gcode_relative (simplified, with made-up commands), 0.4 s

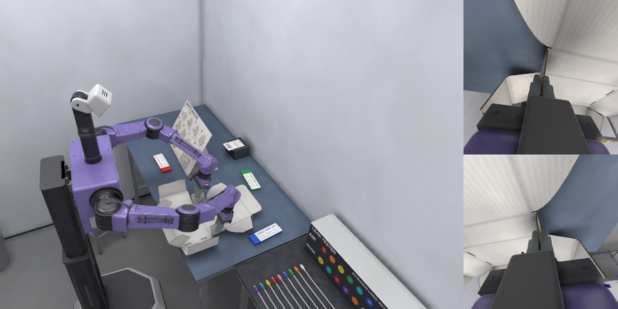R 537 -157 843, -30 -4 -95, 9 -100 1, 6. L 506 82 861, -30 -3 -95, 10 -100 0, 7. Base. Camera 113 -1267 2222, 31 73 -61, 93 -36 4

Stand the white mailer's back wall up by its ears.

T1 G91 G1 X-18.9 Y-2.3 Z5.9 A2.3 B-21.6 C-0.4 S3.9
T2 G91 G1 X-25.8 Y-1.7 Z1.0 A2.2 B-21.8 C-0.3 S4.9
